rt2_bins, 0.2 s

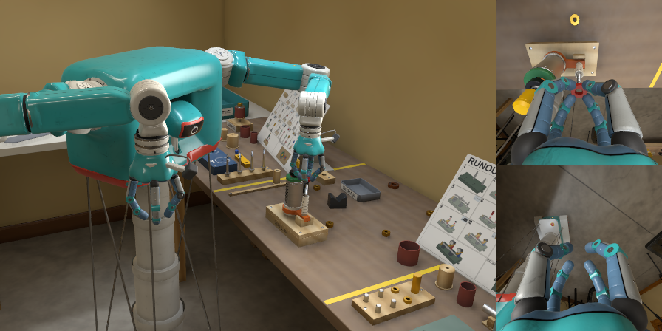R 351 -390 321, 0 1 -100, -74 -67 -1, 28, tips 0 -21 123, 21 0 123, 0 21 123, -21 0 123. L 400 205 191, 0 0 -100, 98 20 0, 18, tips 0 15 123, 16 0 123, 0 -17 122, -16 0 122. Base. Camera 927 -1048 771, -46 80 -38, 86 51 3

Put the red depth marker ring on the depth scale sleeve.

0 128 128 128 128 128 128 197 128 128 128 128 128 128 128 128 128 128 128 128 129 128 120 128 128 128 247 128 128 128 128 128 128 128 128 128 128 128 128 128 128 128
